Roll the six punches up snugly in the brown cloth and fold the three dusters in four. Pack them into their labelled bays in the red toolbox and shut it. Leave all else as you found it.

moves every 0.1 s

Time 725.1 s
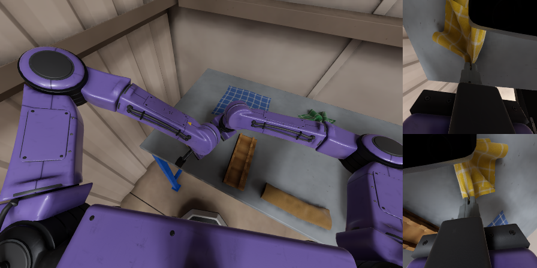C556 R513637341468591528443459571003e604579287 L489637322477591534558541429002e431542313 E509556

R507520490509499507500 L507520490510500508500e546503503
R506516492508500506500 L506516492508500506500e537506502
R504511494505500504500 L504511495505500504500
R502507496503500503500 L502507496
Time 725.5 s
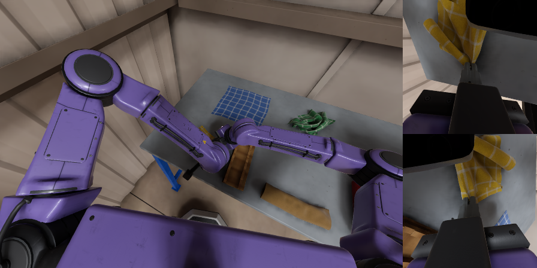C556 R515643338461585536447447566003e610585280 L492643319469585544554553434002e446544314 E509556

L501504498501500501500
R500502500
hold
hold
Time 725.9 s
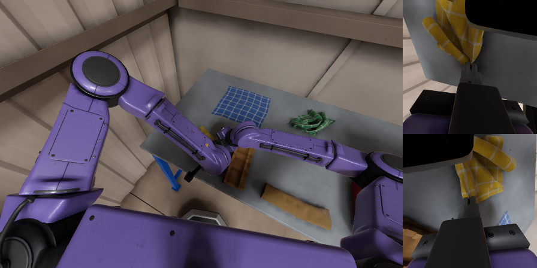C556 R515644337460584537447446565003e611585279 L492644319469584544553554435002e448545314 E509556

hold
hold
R501499499499500499513e500504499 L500500499499500500514
R502500498498500498500e499501501 L501500498498500498500
R503500496496500496500 L503500496495500496500
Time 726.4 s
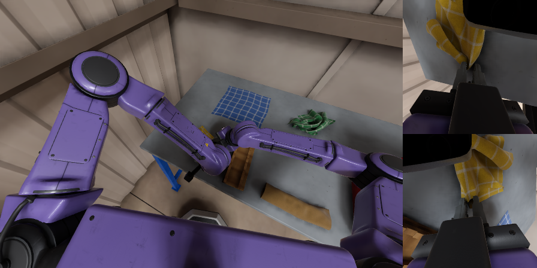C556 R516644337461585536446447566016e611586279 L492644319469585543553553434016e447545314 E509556

R504500495493500494500 L504500495493500494500
R505500493490500492500 L505500493490500492500
R506501492488500490500 L506501492488500490500
R507501491486500489500 L507501492487500489500
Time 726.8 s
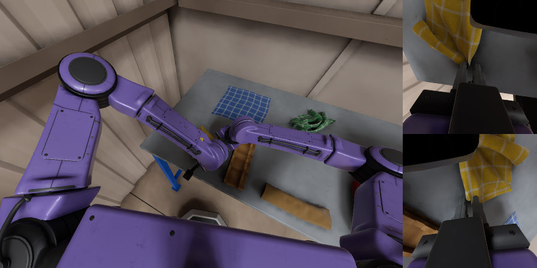C556 R517644335469591527442460571016e608582283 L494644316477592533558540429016e440546316 E509556

R507501491485500489500 L507501491486500488500
R507498491485500488500e484488514 L507498491486500488500e465517502
R507494492486500488500 L506495491485501489500e466515500
R507487497488503488500 L501488493486503491500e465511497
